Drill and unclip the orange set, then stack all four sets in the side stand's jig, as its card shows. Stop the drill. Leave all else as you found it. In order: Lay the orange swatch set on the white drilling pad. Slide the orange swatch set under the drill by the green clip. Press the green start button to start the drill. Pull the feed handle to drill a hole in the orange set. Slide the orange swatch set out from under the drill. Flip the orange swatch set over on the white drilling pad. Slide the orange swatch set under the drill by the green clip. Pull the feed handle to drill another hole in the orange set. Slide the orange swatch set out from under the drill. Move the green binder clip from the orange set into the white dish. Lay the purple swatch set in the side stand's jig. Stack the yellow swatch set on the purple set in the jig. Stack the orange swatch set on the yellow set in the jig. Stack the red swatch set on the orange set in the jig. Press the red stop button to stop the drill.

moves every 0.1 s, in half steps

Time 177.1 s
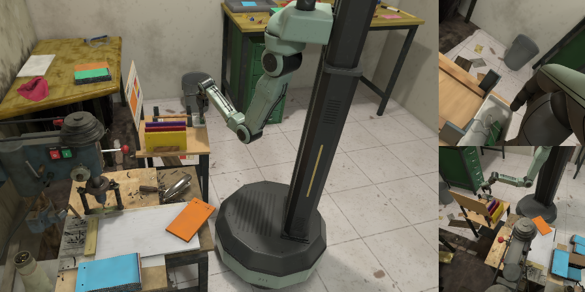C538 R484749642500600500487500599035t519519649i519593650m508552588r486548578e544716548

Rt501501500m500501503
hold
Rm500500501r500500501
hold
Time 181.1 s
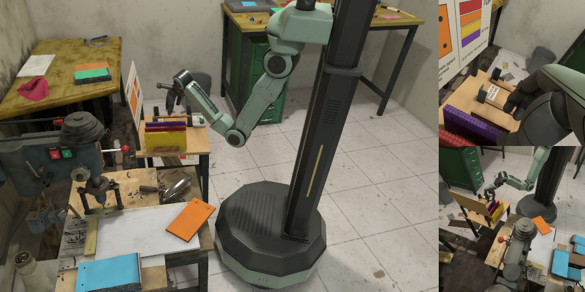C538 R446718595477597494489503599030t520531649i531580650m508580650r487548580e531714540

Ri500497500
R499500498t500506498i499496499m500497499r500500497
R500500500t500501500i500499500m500499500r501500500
Ri500501500r500500501
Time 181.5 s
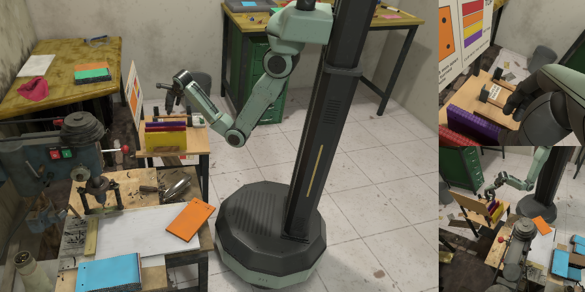C538 R446718594476597494489504599024t520535648i530577650m508578649r487548578e530714540

hold
hold
hold
hold
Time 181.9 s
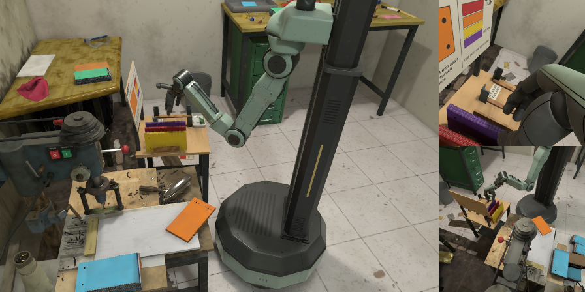C538 R446718594476597494489504599027t519533649i531579650m508579650r487548580e530714540

hold
hold
hold
hold
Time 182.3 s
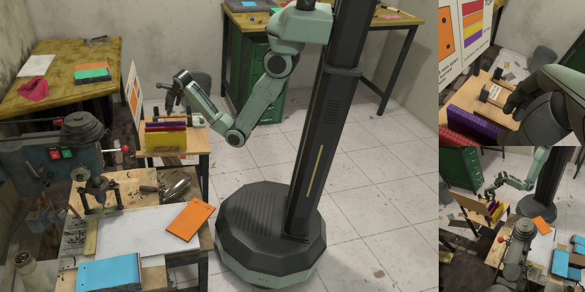C538 R446718594476597494489504599027t519533649i531579650m508579650r487548580e530714540

hold
hold
hold
hold
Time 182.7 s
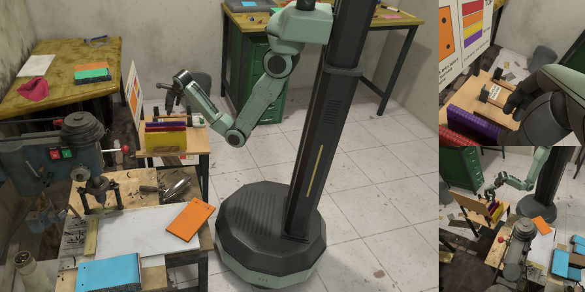C538 R446718594476597494489504599027t519533649i531579650m508579650r487548580e530714540

hold
hold
hold
hold
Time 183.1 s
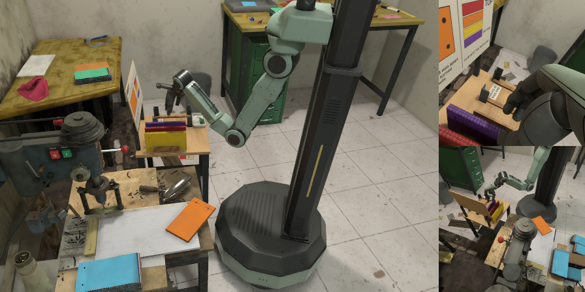C538 R446718594476597494489504599027t519533649i531579650m508579650r487548580e530714540

hold
hold
hold
hold
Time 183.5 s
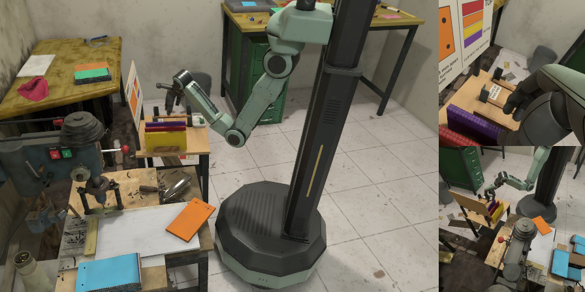C538 R446718594476597494489504599027t519533649i531579650m508579650r487548580e530714540

hold
hold
hold
hold
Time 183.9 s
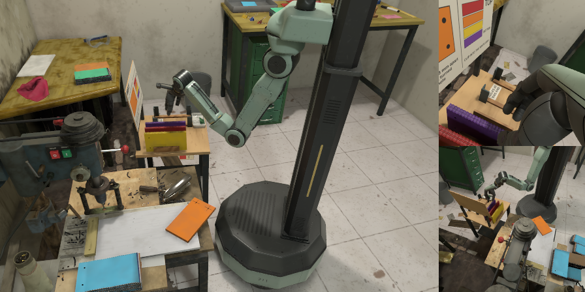C538 R446718594476597494489504599027t519533649i531579650m508579650r487548580e530714540

hold
hold
hold
hold
